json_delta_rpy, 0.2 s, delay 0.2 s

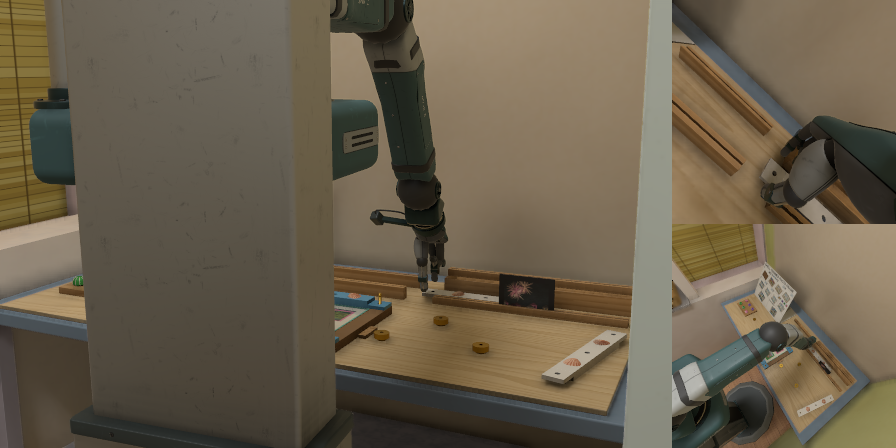R 721 -6 847, 5 2 -100, 100 -6 5, 30, tips 16 15 124, 15 78 125, 6 43 74. Base. Camera -751 -404 1259, 91 37 -19, 37 -93 -1

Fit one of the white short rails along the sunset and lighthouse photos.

{"arm": {"position": {"x": 1.0, "y": -0.6, "z": -11.2}}}
